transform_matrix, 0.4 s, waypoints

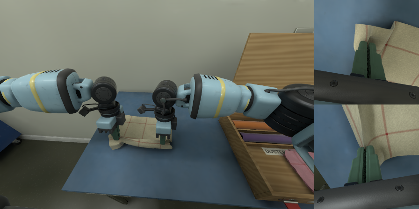R 427 3 56, -19 0 -98, 98 -1 -19, 2. L 427 195 59, -20 0 -98, 98 -1 -20, 2. Base. Head 5 42. Camera 207 7 449, 74 6 -67, 9 -100 0
right matrix: 0.009 0.981 -0.194 0.427 1.000 -0.009 -0.001 0.003 -0.003 -0.194 -0.981 0.056; gripper: 0.002
left matrix: 0.013 0.980 -0.200 0.427 1.000 -0.013 0.002 0.195 -0.001 -0.200 -0.980 0.059; gripper: 0.002
base: 0.000 0.000 0.000
head: 0.086 0.732

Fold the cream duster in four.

right matrix: 0.008 0.917 -0.399 0.463 1.000 -0.006 0.005 0.003 0.002 -0.399 -0.917 0.061; gripper: 0.005
left matrix: 0.014 0.915 -0.403 0.464 1.000 -0.012 0.007 0.195 0.001 -0.403 -0.915 0.064; gripper: 0.004
head: 0.084 0.732
